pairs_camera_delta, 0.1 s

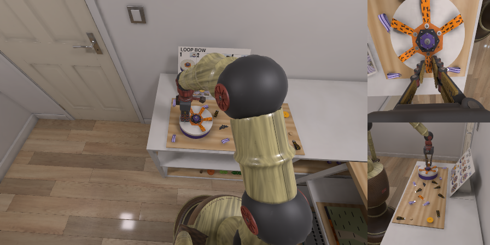R 8 -31 896, 0 50 86, -6 86 -50, 20. Base. Camera 847, 0 -50 -86

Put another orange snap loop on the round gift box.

position x=-1 y=+0 z=+1 rotation rx=+0.1 ry=+0.0 rz=+0.0 grip=+12 | base forward=+0 left=+0 turn_left=+0.0
